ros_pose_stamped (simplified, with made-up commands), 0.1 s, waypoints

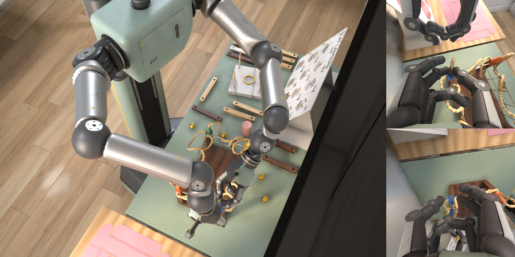R 608 -291 197, -3 13 -99, -97 -24 0, 24, tips 0 -22 145, 23 24 147, 0 20 147, -23 -21 97. L 594 -212 190, -4 -71 -70, -100 5 1, 4, tips 0 12 146, 23 -19 147, 0 -10 147, -23 22 97. Base. Camera 928 -590 1442, -40 34 -85, 72 69 -6
right_pose: {position: {x: 0.6079, y: -0.2912, z: 0.1968}, orientation: {x: -0.786, y: 0.614, z: 0.051, w: 0.042}}
right_gripper: {position: 0.0238}
right_thumb: {thumb_x: 0.0000, thumb_y: -0.0217, thumb_z: 0.1451}
right_index: {index_x: 0.0230, index_y: 0.0244, index_z: 0.1468}
right_middle: {middle_x: 0.0000, middle_y: 0.0198, middle_z: 0.1467}
right_ring: {ring_x: -0.0230, ring_y: -0.0214, ring_z: 0.0970}
left_pose: {position: {x: 0.5936, y: -0.2118, z: 0.1901}, orientation: {x: 0.638, y: -0.667, z: 0.264, w: 0.281}}
left_gripper: {position: 0.0037}
left_thumb: {thumb_x: 0.0000, thumb_y: 0.0119, thumb_z: 0.1456}
left_index: {index_x: 0.0230, index_y: -0.0193, index_z: 0.1466}
left_middle: {middle_x: 0.0000, middle_y: -0.0095, middle_z: 0.1465}
left_ring: {ring_x: -0.0230, ring_y: 0.0215, ring_z: 0.0973}
base: {forward: 0.0000, left: 0.0000, turn_left: 0.000}

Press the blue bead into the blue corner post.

right_pose: {position: {x: 0.6078, y: -0.2911, z: 0.1969}, orientation: {x: -0.786, y: 0.614, z: 0.051, w: 0.042}}
right_thumb: {thumb_x: 0.0000, thumb_y: -0.0217, thumb_z: 0.1453}
right_index: {index_x: 0.0230, index_y: 0.0246, index_z: 0.1461}
right_middle: {middle_x: 0.0000, middle_y: 0.0204, middle_z: 0.1462}
right_ring: {ring_x: -0.0230, ring_y: -0.0215, ring_z: 0.0976}
left_pose: {position: {x: 0.5935, y: -0.2120, z: 0.1901}, orientation: {x: 0.637, y: -0.668, z: 0.268, w: 0.276}}
left_gripper: {position: 0.0000}
left_thumb: {thumb_x: 0.0000, thumb_y: 0.0097, thumb_z: 0.1450}
left_index: {index_x: 0.0230, index_y: -0.0195, index_z: 0.1466}
left_middle: {middle_x: 0.0000, middle_y: -0.0044, middle_z: 0.1445}
left_ring: {ring_x: -0.0230, ring_y: 0.0216, ring_z: 0.0983}
base: {forward: -0.0002, left: 0.0002, turn_left: 0.001}
